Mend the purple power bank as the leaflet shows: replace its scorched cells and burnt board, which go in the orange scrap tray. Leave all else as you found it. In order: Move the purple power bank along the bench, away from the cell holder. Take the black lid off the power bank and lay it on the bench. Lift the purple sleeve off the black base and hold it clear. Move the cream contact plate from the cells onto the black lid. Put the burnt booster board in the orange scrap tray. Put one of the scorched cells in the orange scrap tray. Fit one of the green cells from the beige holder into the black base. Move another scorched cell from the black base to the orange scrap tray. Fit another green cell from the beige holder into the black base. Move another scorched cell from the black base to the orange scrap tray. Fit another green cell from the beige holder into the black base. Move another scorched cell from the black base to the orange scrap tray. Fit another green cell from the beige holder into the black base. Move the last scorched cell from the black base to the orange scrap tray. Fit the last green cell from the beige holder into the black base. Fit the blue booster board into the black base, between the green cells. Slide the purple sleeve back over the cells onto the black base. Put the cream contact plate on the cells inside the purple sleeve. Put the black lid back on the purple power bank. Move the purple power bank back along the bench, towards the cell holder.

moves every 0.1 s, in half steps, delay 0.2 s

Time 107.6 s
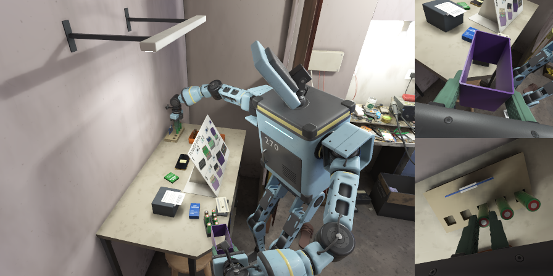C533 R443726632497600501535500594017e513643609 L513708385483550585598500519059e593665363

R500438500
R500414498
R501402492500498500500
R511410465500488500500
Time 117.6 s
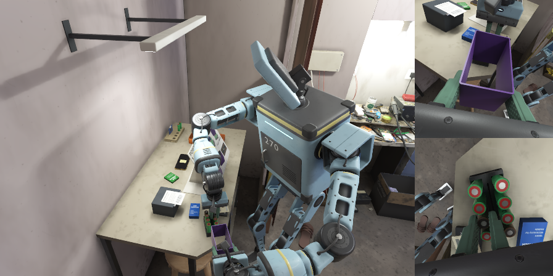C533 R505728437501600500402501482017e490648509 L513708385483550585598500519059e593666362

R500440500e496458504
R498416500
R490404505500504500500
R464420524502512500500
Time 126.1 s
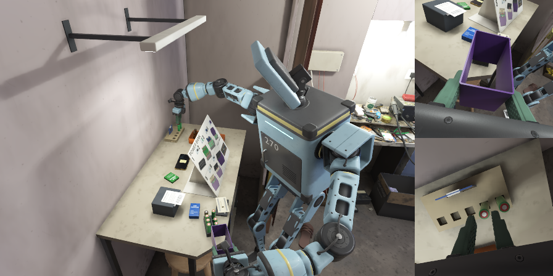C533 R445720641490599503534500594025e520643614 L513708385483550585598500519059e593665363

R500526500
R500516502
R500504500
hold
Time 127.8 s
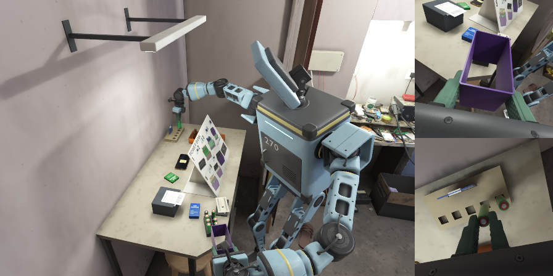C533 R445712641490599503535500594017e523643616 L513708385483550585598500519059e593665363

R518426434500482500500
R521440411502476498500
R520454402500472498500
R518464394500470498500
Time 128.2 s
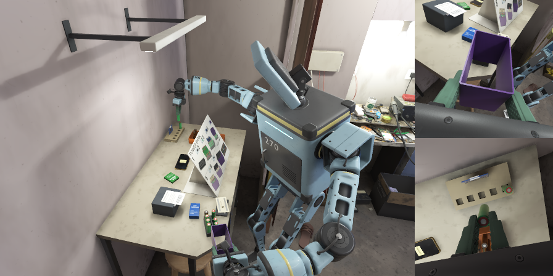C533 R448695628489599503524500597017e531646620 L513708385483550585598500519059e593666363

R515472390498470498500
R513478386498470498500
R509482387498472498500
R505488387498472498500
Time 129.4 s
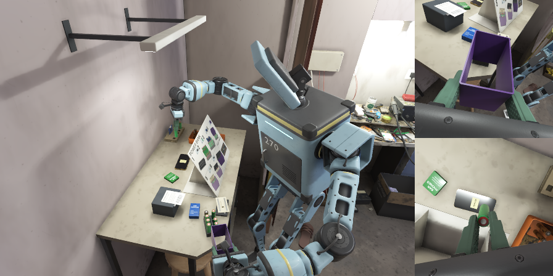C533 R451686556490599496461500592017e514636609 L513708385483550585598500519059e593665363

R497500390498472500500
R497498390498472500500
R499502392500474500500
R499500392500474500500
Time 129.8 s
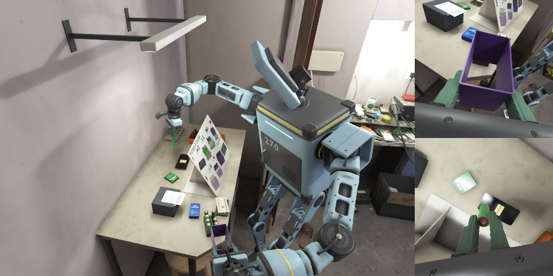C533 R450686531491599494443500582017e501630596 L513708385483550585598500519059e593665363

R501500389500472500500e454480420
R505504391498472500500e460482420
R513506390498472500500e464490417
R521508391500470500500e470494419
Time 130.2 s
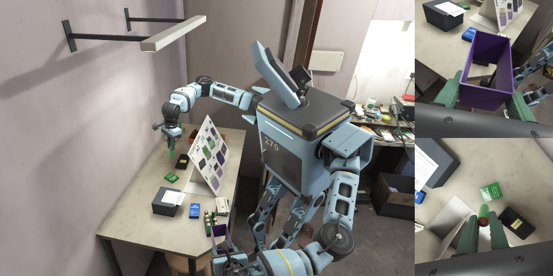C533 R450686507493599493427500568017e491626579 L512708385483550585598500519059e593665363

R528510397500470500500e474498418
R536514398498470500500e480498424
R545518401498468500500
R553518406500468502500
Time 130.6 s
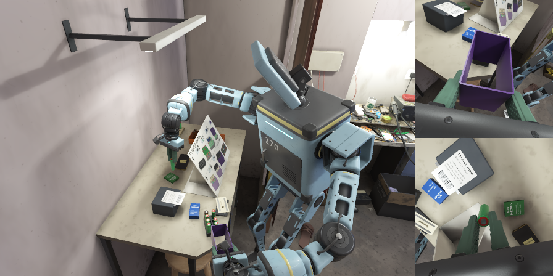C533 R456689484495600491413500550017e485626561 L513708385483550585598500519059e593666363

R560524412500470500500
R568526417498470500500e495506432
R575526424498470500500e500504436
R580528432500470500500e502510438
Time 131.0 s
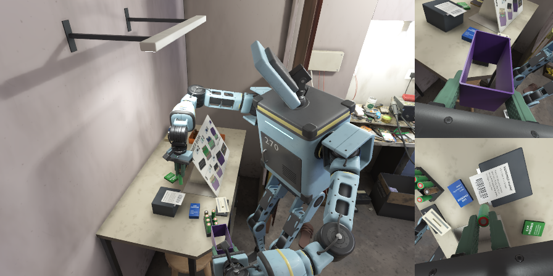C533 R469694463497599490404500528017e483627544 L513708385483550585598500519059e593666363

R584530437500470500500e504514437
R587534443500472500500e506514439
R591532447498474500500e508514439
R591532449498474498500e512516439
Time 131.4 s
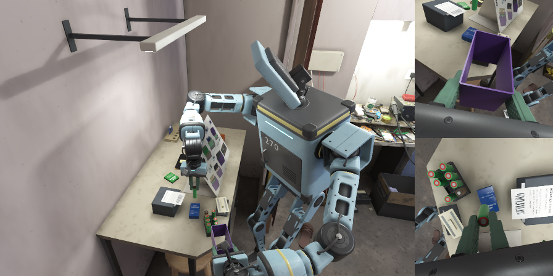C533 R488701449499600490400500505017e484630530 L513708385483550585598500519059e593666363

R590532451500474498500
R574526461500478500500
R557522470500484500500
R529510485500492500500
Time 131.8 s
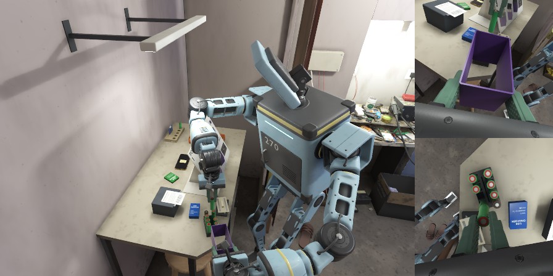C533 R506708439501599490401500486017e487634517 L513708385483550585598500519059e593665363

R510502495
R500500500
hold
R498502500
R492514505496500502500
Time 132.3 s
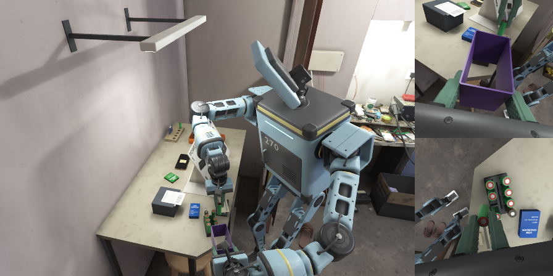C533 R510709437502599490401500483017e488635514 L513708385483550585598500519059e593665363

R487528507495498507500
R484540506493498511500
R486548501491500513500e500514498
R490544499493502513500
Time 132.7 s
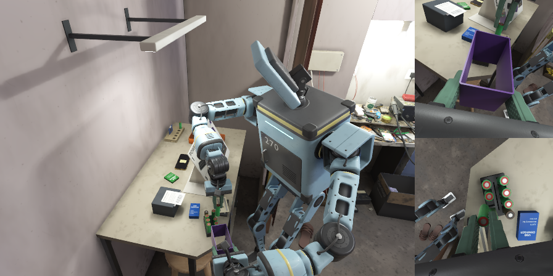C533 R508715437497599487402495482017e487637515 L513708385483550585598500519059e593665363

R494532499493500511500
R498522498497500506500
R498514500
R500508502
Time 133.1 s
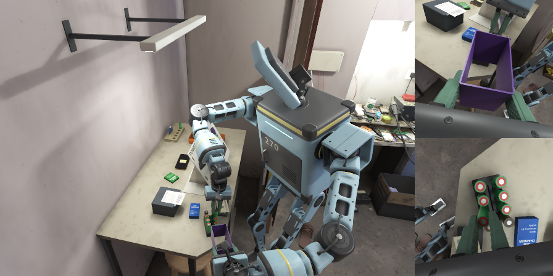C533 R506723437490598482402486483017e488640514 L513708385483550585598500519059e593665363

R502504504
R502504504
R502504504
R500504500503500492500
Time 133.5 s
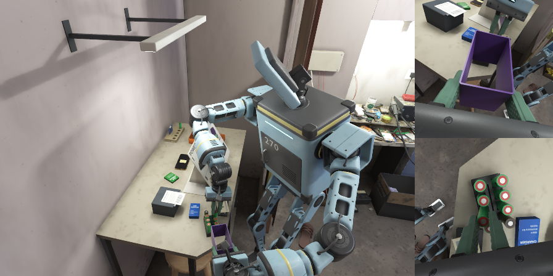C533 R506724438489598482402486483017e488641515 L513708385483550585598500519059e593666363

R496504498507500487500
R496502498505500491500
hold
hold
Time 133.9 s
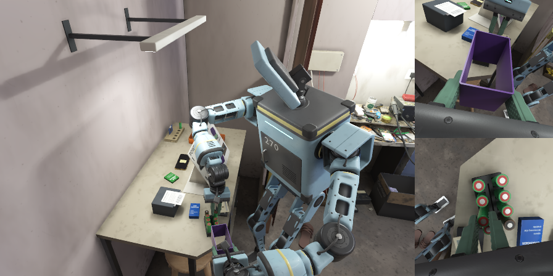C533 R506725438495599486402493483017e488642515 L513708385483550585598500519059e593666363

R496504496505500493500
R491508495509500487500
R493512495505500489500
R496514496502500498510
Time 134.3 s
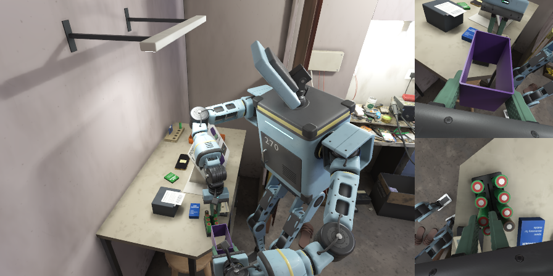C533 R505726437501599489402499483017e488644514 L513708385483550585598500519059e593666363

R500510498500500500507
hold
hold
R500498500
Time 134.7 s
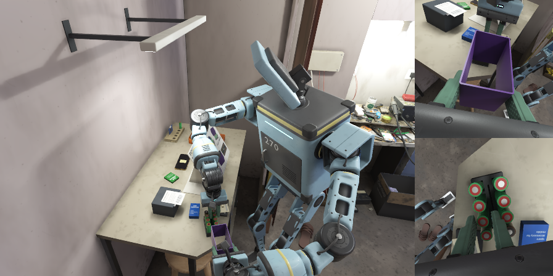C533 R505728437502599490402501483024e488645513 L513708385483550585598500519059e593666363

R500484500
R496466500
R478458502506500501500e500468498
R462460506512500503500
R458470504514500503500
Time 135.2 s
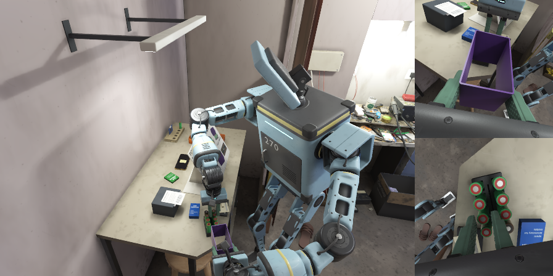C533 R504723437502600490402500483024e488641513 L513708385483550585598500519059e593665363

R466484503512500503500
R480492502
R494496501502500500500
hold
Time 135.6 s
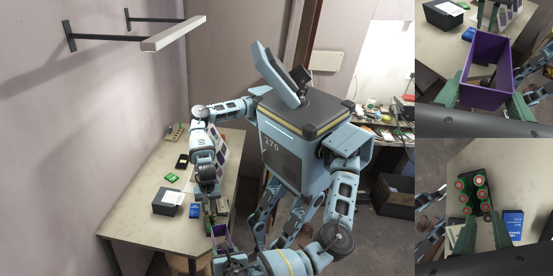C533 R496717438500600500401500483024e489639511 L513708385483550585598500519059e593666363

hold
R499518510
R498532518
R500538516
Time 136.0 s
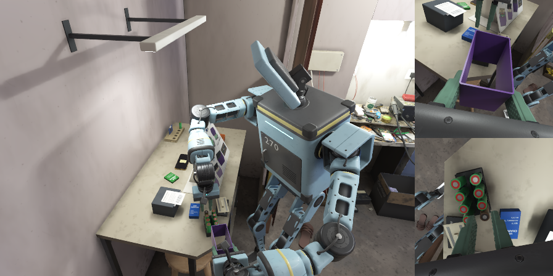C533 R496717438500600500402500483024e489639512 L513708385483550585598500519059e593665363

R501532508
R500532504
R500528500
R500518500
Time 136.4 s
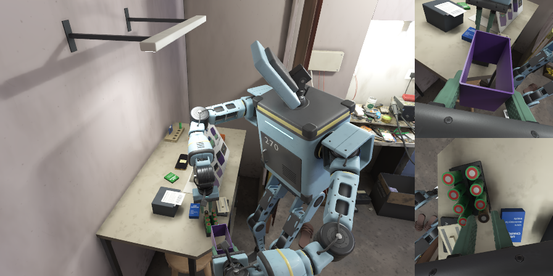C533 R496725441500600500402500483024e488644513 L513708385483550585598500519059e593665363

hold
hold
R500498500500500500485
hold
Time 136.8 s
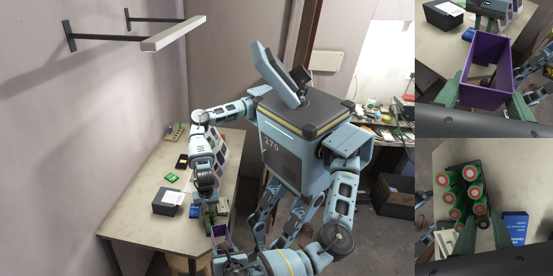C533 R495728441500600500402500483024e489645513 L513708385483550585598500519059e593665363

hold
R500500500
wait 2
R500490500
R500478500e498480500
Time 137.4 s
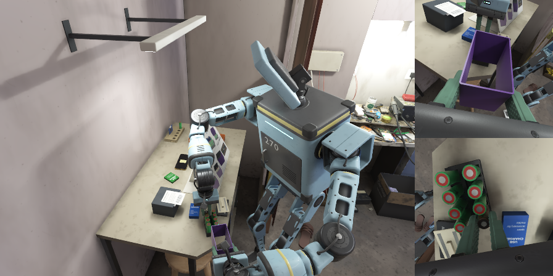C533 R495728441500600500402500483017e489645513 L513708385483550585598500519059e593665363

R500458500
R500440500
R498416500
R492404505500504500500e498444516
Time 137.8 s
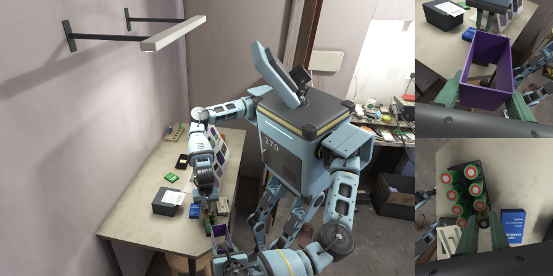C533 R496721441500600500402500483019e488639514 L513708385483550585598500519059e593666362

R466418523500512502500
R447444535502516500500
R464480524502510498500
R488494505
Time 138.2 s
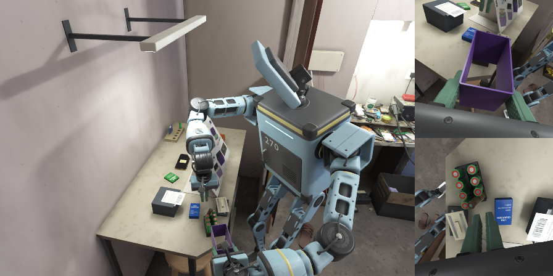C533 R491703444499600500401499489008e486630521 L513708385483550585598500519059e593665363

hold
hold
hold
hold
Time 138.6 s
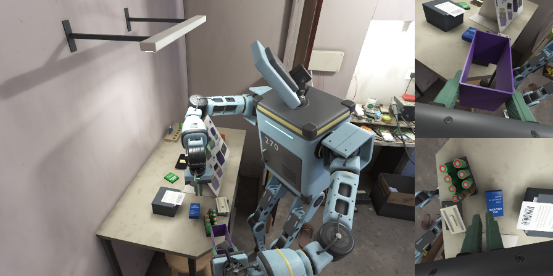C533 R488701446500600500400500491008e486630521 L513708385483550585598500519059e593665363

R504504500498508500518
R508506497496518502500
R510508497494526505500
R510510497494532505500
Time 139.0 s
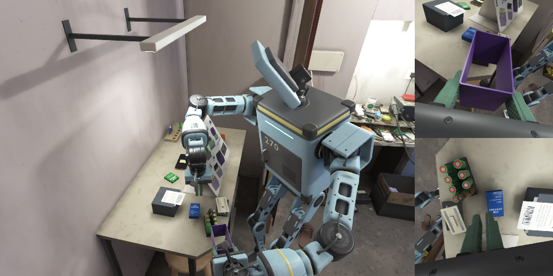C533 R488702446500600499400500496019e486630522 L513708385483550585598500519059e593665363

R512512497494534505500
R514512497494536505500
R514512497492536505500e502494498
R514512497492534505500
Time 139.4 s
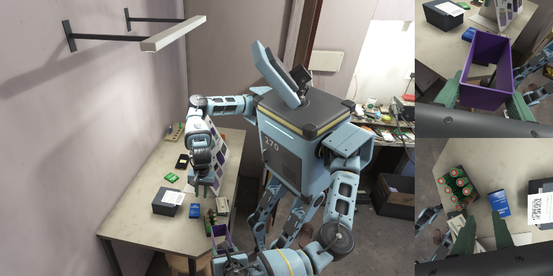C533 R491704445495600495402496520026e486630522 L513708385483550585598500519059e593665363

R512510497494534505500
R512512497494536505500
R512512497492536505500
R514512497492534505500
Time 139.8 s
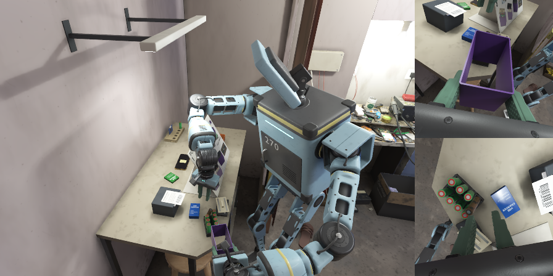C533 R493707444489599492411494546026e486629521 L513708385483550585598500519059e593665363

R514512497494534505500
R514512497494534505500e505498485
R512512499494536505500e505496485
R512510499492536505500
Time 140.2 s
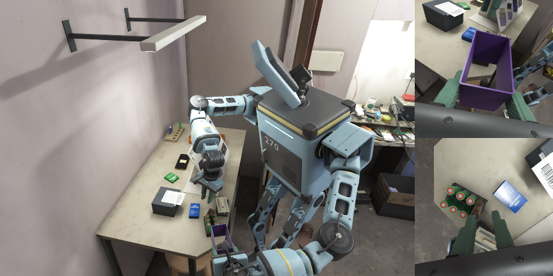C533 R496709443483598491427493568026e487630519 L513708385483550585598500519059e593665363

R512510499492534505500
R512512497494534505500
R512512497494534505500
R512512499494536505500
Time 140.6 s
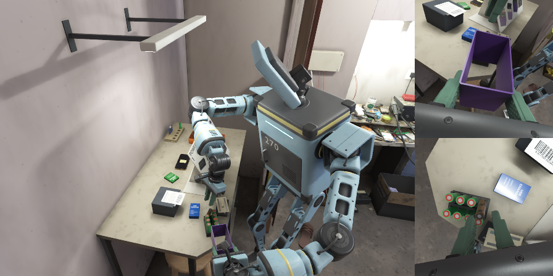C533 R499712443476597491448495585026e488631515 L513708385483550585598500519059e593665363

R512512499494534505500e506504481
R512510499494532505500e508504481
R510508499494528505500e507506485
R508506499496522502500e505504487
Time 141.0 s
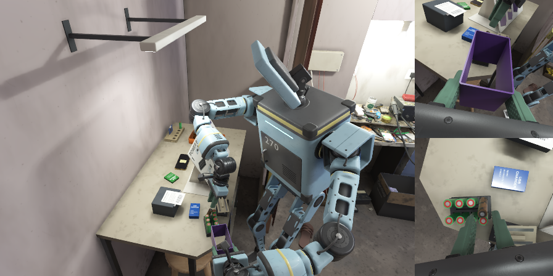C533 R501714443470595493472498596026e489633511 L513708385483550585598500519059e593665363

hold
hold
hold
R500500500500500500500
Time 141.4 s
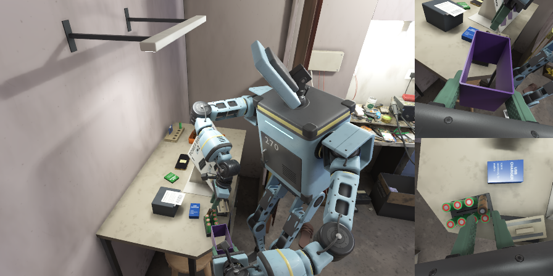C533 R503715442468595495485500599026e490633510 L513708385483550585598500519059e593665363

R498504500500500500497
R494514499
R488526497
R487530495
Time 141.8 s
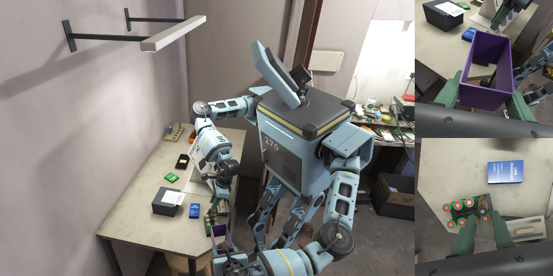C533 R502716442468595495485500599023e490634510 L513708385483550585598500519059e593665363

R488526497
R492524499
R494524499
R496514498
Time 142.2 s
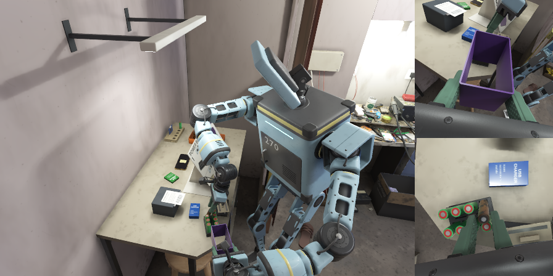C533 R500722442468595495485500599023e490638509 L513708385483550585598500519059e593665363

hold
hold
R500500500500500500486
hold
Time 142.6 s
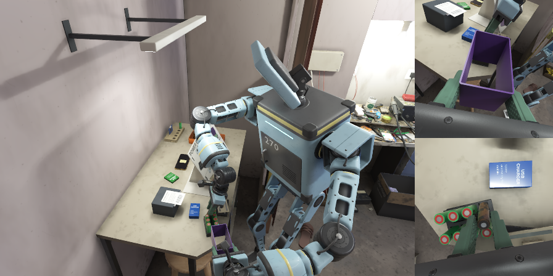C533 R499724442468595495484500599023e490640509 L513708385483550585598500519059e593665363

hold
hold
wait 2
R500490500
R500478500
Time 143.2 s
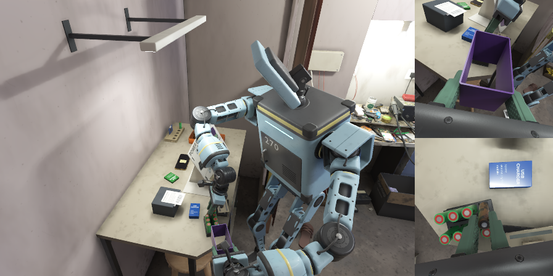C533 R499724442468595495484500599017e490640509 L513708385483550585598500519059e593665363

R500460500
R500442500e499458510
R494418503e498444516
R485406508e495442527
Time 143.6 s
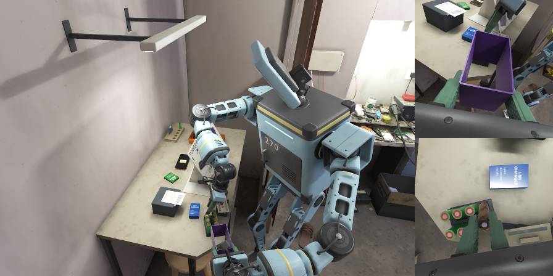C533 R499716442468595495484500599017e490634510 L513708385483550585598500519059e593665363

R460426524500502498500e487458548
R431440539500504498500e482468564
R418454548500506496500e483478572
R417460550500506496500e487484572
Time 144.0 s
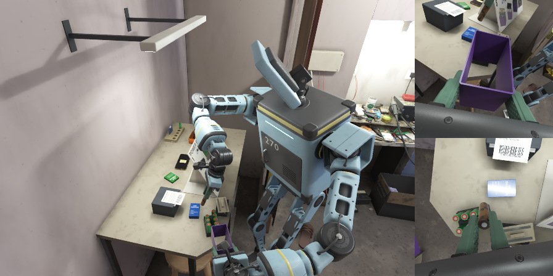C533 R491699447469595495486500599017e487624520 L513708385483550585598500519059e593665363

R419462554500506496500e489488573
R423464560500506496500e493488569
R428466567500506496500
R433464575500506496500
